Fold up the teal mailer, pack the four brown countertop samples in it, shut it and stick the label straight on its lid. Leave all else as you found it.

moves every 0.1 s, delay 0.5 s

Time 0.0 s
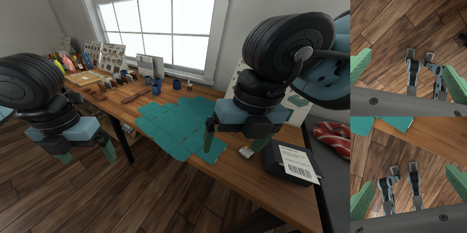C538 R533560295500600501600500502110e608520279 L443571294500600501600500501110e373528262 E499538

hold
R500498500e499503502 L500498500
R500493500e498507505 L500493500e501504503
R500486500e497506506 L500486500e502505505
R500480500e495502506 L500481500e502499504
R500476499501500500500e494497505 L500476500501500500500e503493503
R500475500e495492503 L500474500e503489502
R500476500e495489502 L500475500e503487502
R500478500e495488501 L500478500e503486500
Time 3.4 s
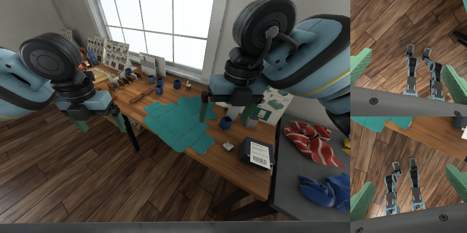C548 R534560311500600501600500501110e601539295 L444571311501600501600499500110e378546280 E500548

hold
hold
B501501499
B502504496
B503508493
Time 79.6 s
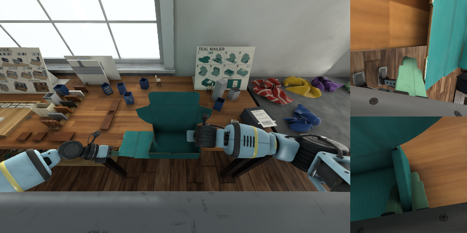C550 R526635332500585553600500500009e601583284 L436642309567571522574436481000e361575236 E500550

L510477507
L514480507
L517483508500500500518
L520487509
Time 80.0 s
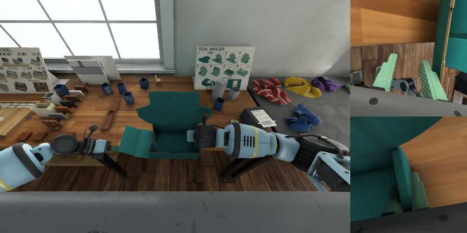C550 R526635332500585553600500500009e601583284 L439631310567571522575436481051e360571237 E500550

L523490509
L524493508
L524495507
L524496507e512510517
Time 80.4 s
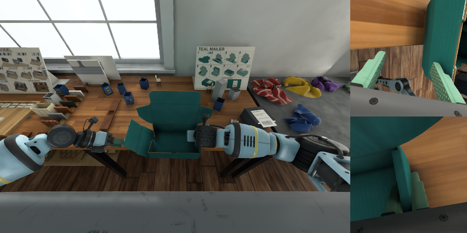C550 R527635332500585552600500499009e601583284 L444622313566571522575436481077e361572241 E500550

L524498507e513510517
L524502509502500500500e514513516
L523505511503499500497
L522507512502499502500
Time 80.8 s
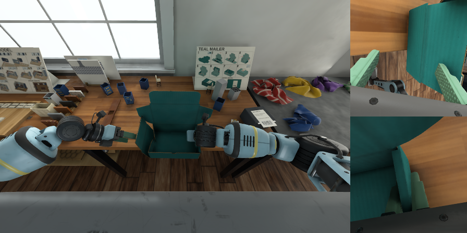C550 R527635332501585552600500499009e601583284 L456617317566571522575436481088e366578248 E500550

L521509512502498505489
L517510510503496510500
L513509509503494515486
L510507507503493517500
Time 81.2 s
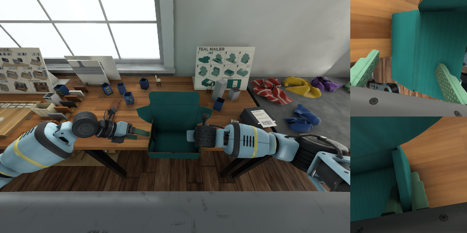C550 R527635332501585552600499499009e601583285 L465617320567571523575437480088e372583255 E500550

L505506507503493517500
L502506506503493516500
L500506505503493516494
L499506504503493517500
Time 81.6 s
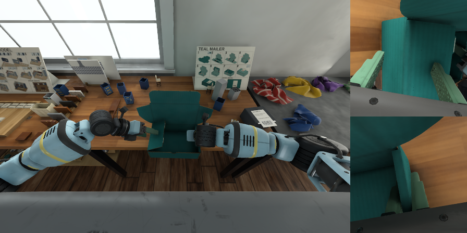C550 R527635332501585552600499499009e601583285 L473621324558577528582446480067e381588264 E500550

L499505504503493517496
L499506504503493516500
L496510505503493515500
L494516507504495511500e512501507
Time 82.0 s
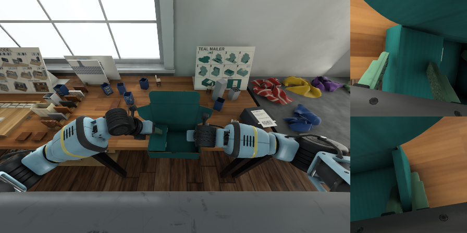C550 R527635332501585552600499499009e601583284 L475623327534587536594468488055e390589272 E500550

L493521508505497507485
L493524510507498503500
L494522510507499501493
L495515506505500500500
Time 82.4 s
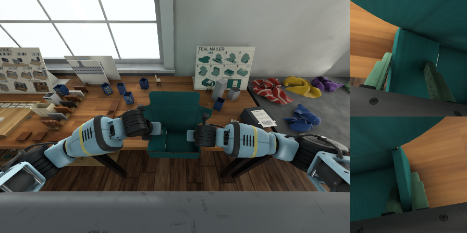C550 R526635332501586552600500499009e600583285 L476624328509590543600491497051e400590279 E500550

L497507503502500500469
L495504501
L493504501
L496504500
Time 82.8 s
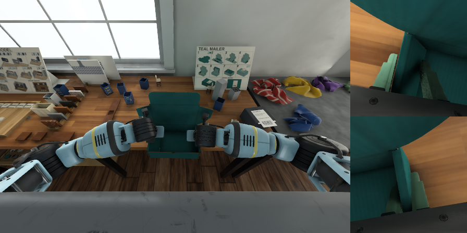C550 R527635331501585552600500499009e601583285 L473633332499586550600500501031e400592277 E500550

L497502500
hold
hold
L498501501
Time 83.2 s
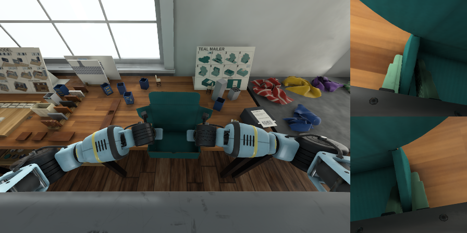C550 R527636332501586551600499499009e601583285 L472634333502584554600498500010e398592276 E500550

hold
hold
L498505501
L498508501
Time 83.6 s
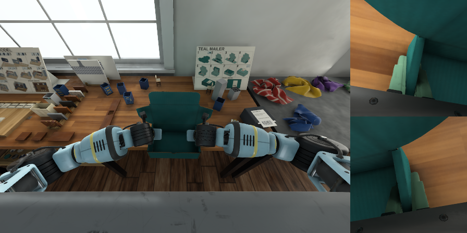C550 R527635332501586552600500499009e601583285 L471634333501584554600499500009e398592276 E500550

L497513501
L497517501
L496520501
L496522501
L496522501
L496522500499498501510
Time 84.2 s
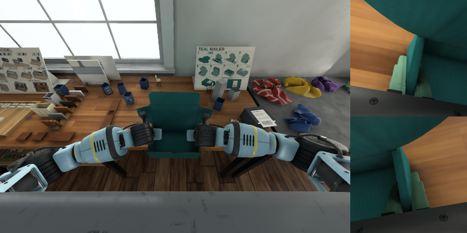C550 R527636332501586551600500499009e600583285 L471635333501584554600499499009e398592276 E500550

L496522500498498501504
hold
L496517503
L495517503503499500500
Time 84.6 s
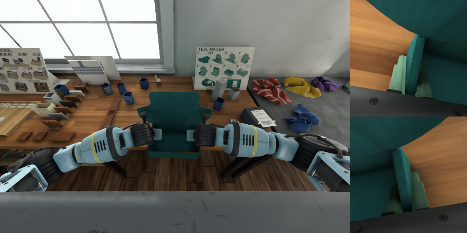C550 R526636332501586551600500499009e600583285 L471635334501584554600499499009e398593276 E500550

hold
hold
L496510503
L497504503e499499499
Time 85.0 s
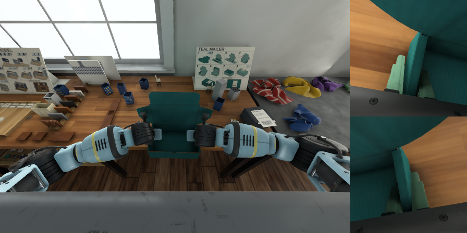C550 R527636332501586552600500499009e600583285 L471636333500586550600500500014e399593276 E500550

L498501504
L499498504504499500486
hold
hold
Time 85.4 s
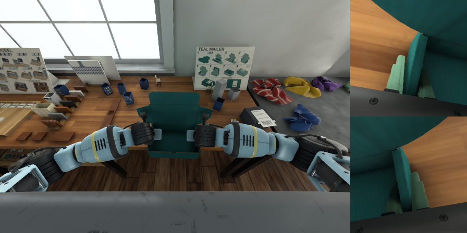C550 R526635332501585552600500499009e600583285 L471636332500587550600500500014e398593276 E500550

hold
R499501499 L498500502
R494500503 L492500505
R486500508 L484499510
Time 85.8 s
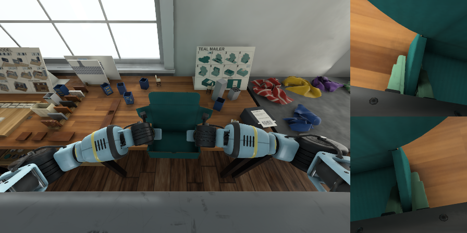C550 R526635332501585553600500499009e601583284 L471635333500585552600500500010e398592276 E500550

R474499514e474498514 L473498517
R464499520e463498518 L463498523
R456500525e454499518 L454499527
R453501527e451499516 L452500528
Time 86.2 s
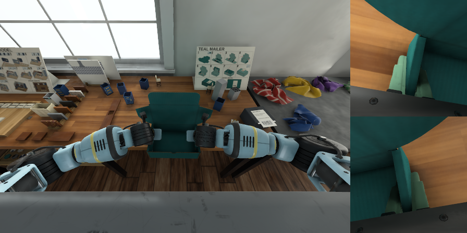C550 R524635333500585553600500500009e599583285 L469635334501585553600499500009e397592276 E500550

R455501526e451498513 L453499528
R460502523e455497509 L458501525
R471502517 L469501519
R482503510 L480501512
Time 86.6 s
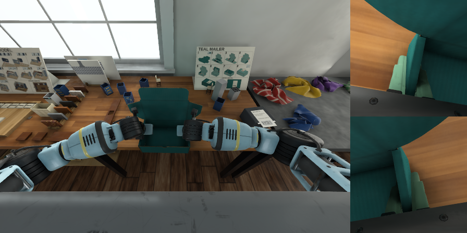C550 R511635341501585553600500499009e584583291 L455635342501585553600499499009e388587273 E500550

R492503505 L490501507501498501500
R498503502500499500521 L496501504501498501521
R500502500
R500502500501500500500
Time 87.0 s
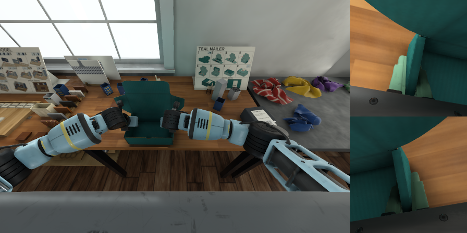C550 R494635351501585553600500500009e565582296 L438635352501585552600499499009e382582270 E500550

hold
hold
hold
R500482493 L500482493
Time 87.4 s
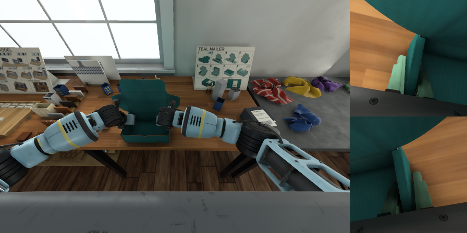C550 R491635352500586552600500500030e563581296 L435635354500585552600500500026e381581270 E500550

R500462487 L500463487
R500453485e508481508 L500454486e487480498
R503456483500500500504 L500458483499500500504e488480498
R516465482497500500500 L497464477495500500500e487482496
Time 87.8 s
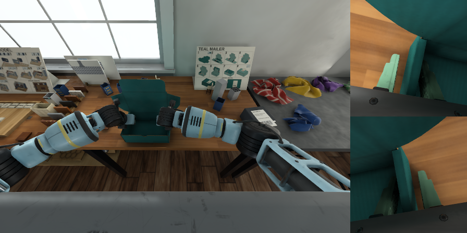C550 R491635352500585552600500500030e563582296 L435635354500585553600500501030e381581270 E500550

R530476480494500499500 L493471469491500500500e486483493
R539485478492500499500 L490478461488500500500e485483490
R542489478492501500500 L487481457485500500500
R544492478491501500500 L486484455483500500500
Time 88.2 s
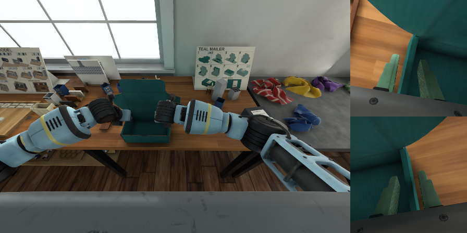C550 R492618346500585553600500501034e567575299 L435618347500585553600500501034e376574269 E500550

R545492478491500500500 L487484455484500500500
R545492477491500500500 L487484454484500500500
R544492477491500500500e539492484 L487484454483500500500
R544491478491500499500 L486483455483500500500
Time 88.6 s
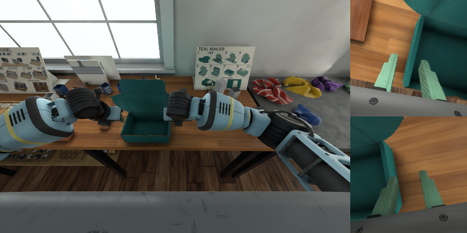C550 R507609336500590544600500500034e581573297 L431607331500593538600500501034e369567264 E500550

R544491478491500499500 L487484458484500500500
R544492477491500500500 L492491474490500500500
R544491477491501500500 L498497491
R545491478491501500500
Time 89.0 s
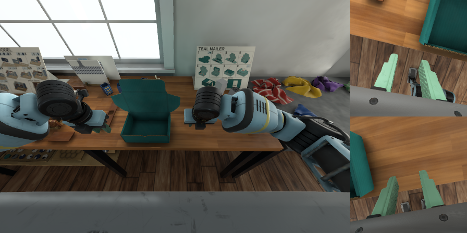C550 R526606326500595532600500501034e600571291 L425600311500599515600500501034e364560258 E500550

R544491478491500500500 L500500500
R544491477491500500500
R544491477491500500500
R544491477491500500500
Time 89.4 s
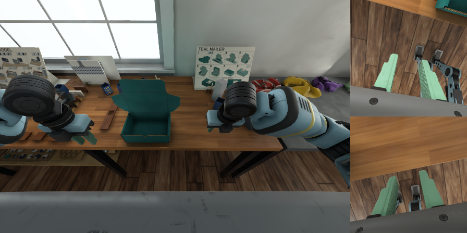C550 R546602316500598520600500501034e616568281 L422596299500600501600500501034e361557253 E500550

R540491479492500499500e524480466
R524494488495500499500
R508498496
hold
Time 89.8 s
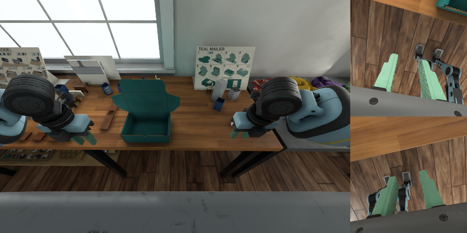C550 R565598306500600507600500501034e631562266 L422596299500600500600500501034e361557253 E500550

hold
hold
hold
hold
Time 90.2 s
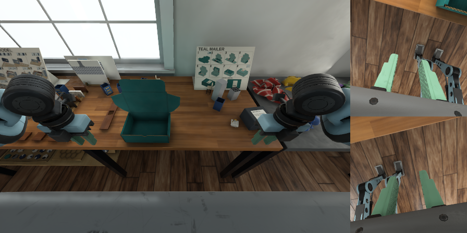C550 R576596301500600500600500501034e637556257 L422596299500600500600500501034e361557253 E500550

L501500500
hold
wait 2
B500501500
B500503498
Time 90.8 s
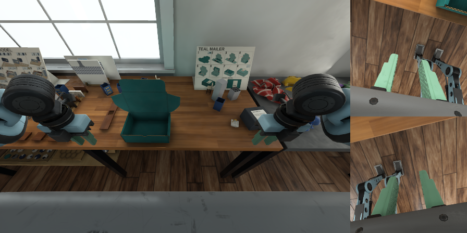C550 R576596301501600500600499501034e637556257 L422596299500600500600500501034e361557254 E500550

L499500500 B501506497
B501510495
R499500501 L499500500 B502513493
B502516492
B502519491
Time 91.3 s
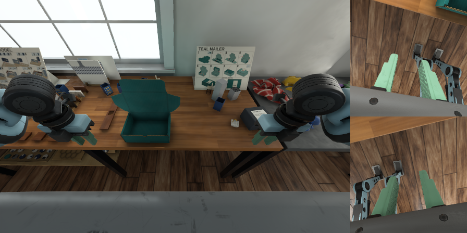C550 R576596301501600500600499501034e637556257 L422596299500600500600500501034e361557254 E500550

B502521489
B503524487
B504527486
B504528485
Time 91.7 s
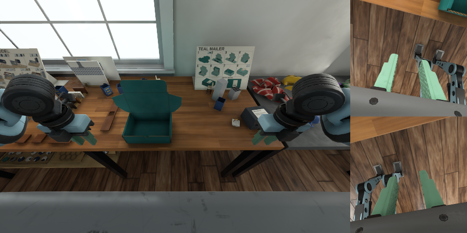C550 R576596301501600500600499501034e637556257 L422596299500600500600500501034e361557253 E500550

B504531484
B504533484
B504534483
B504536481
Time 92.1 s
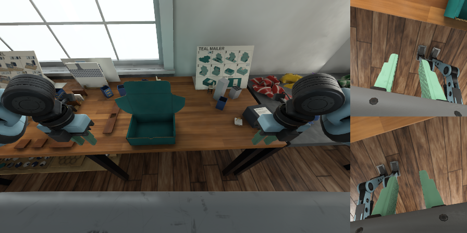C550 R576596301501600500600499501034e637556257 L422596299500600500600500501034e361557254 E500550

B505537480
B505538480
B505538481
B505538480
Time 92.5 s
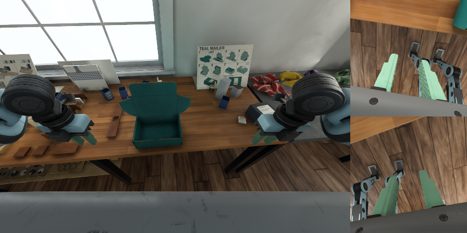C550 R576596301501600500600499501034e637556257 L422596299500600500600500501034e361557254 E500550

B505539480
B505538480
B505538481
B505537481
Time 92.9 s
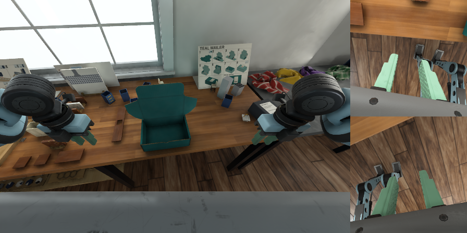C550 R576596301501600500600499501034e637556257 L422596299500600500600500501034e361557253 E500550

B504535482
B504534482
B504533483
B504532484
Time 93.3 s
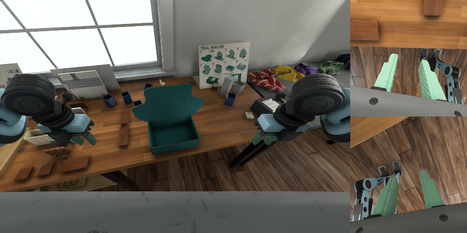C550 R576596301501600500600499501034e637556257 L422596299500600500600500501034e361557254 E500550

B504529485
B504526486
B503525487
B502522489
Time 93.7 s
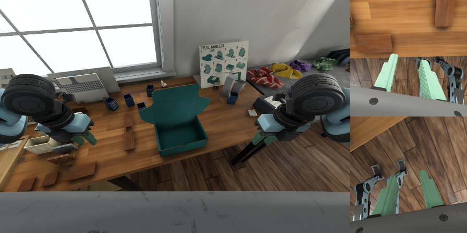C550 R576596301501600500600499501034e637556257 L422596299500600500600500501034e361557254 E500550

B502519490
B502516492
B502513493
B501510495
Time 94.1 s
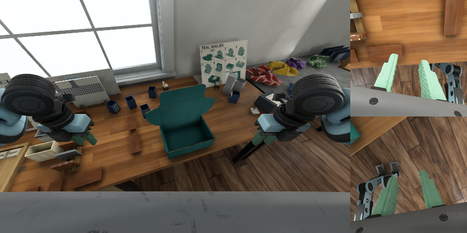C550 R576596301501600500600499501034e638556257 L422596299500600500600500501034e362557253 E500550

B501507497
hold
hold
hold
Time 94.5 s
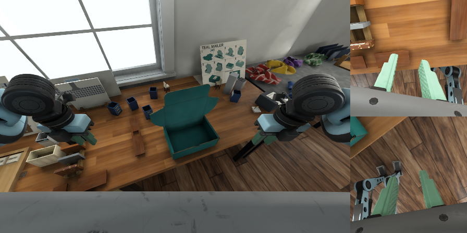C550 R576596301501600500600499501034e637556257 L422596299500600500600500501034e361557253 E500550

hold
hold
hold
hold
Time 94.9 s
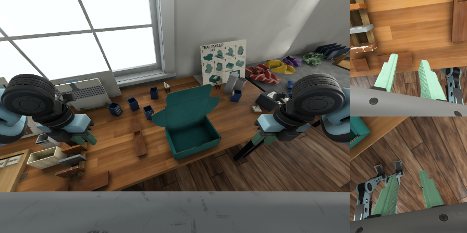C550 R576596301501600500600499501034e637556257 L422596299500600500600500501034e362557253 E500550

hold
L490505495500511500500
L480511490500522500500
L476512487500526500500
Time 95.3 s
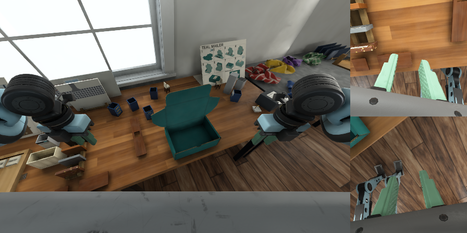C550 R576596301501600500600499501034e637556257 L422596299500600500600500501034e361557253 E500550

L476512487500526500500
L476512488500526500500
L477512489499526500500
L477512488499526500500
L477512488500526499500
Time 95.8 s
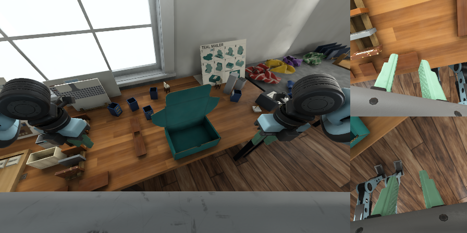C550 R576596301501600500600499501034e637556257 L416599296500600500598500480034e358554244 E500550

L477512488500526499500
L476512488500526500500
L477512488500526500500
L478511489500524500500
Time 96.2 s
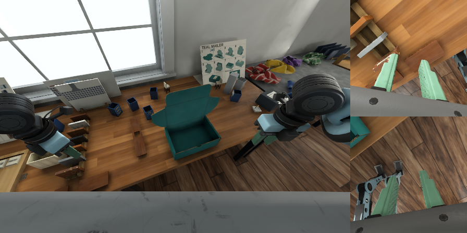C550 R576596301501600500600499501034e637556257 L406604291500600500582500443034e354547232 E500550

L487506494500515500500
L496502498
hold
hold
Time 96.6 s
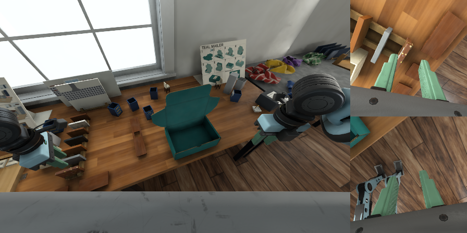C550 R576596301501600500600499501034e637556257 L396610286500600500553500415034e353539221 E500550

L498521500
L497541500500501500500
L498542500
L499533500
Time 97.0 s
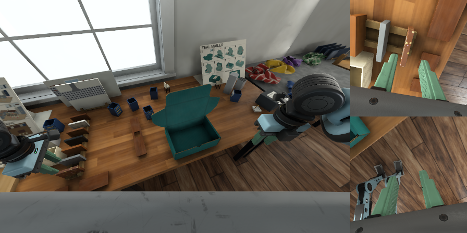C550 R576596301501600500600499501034e637556257 L391612283500600500537500407034e354537219 E500550

L500518500
L500505500
hold
L500500500500500500466
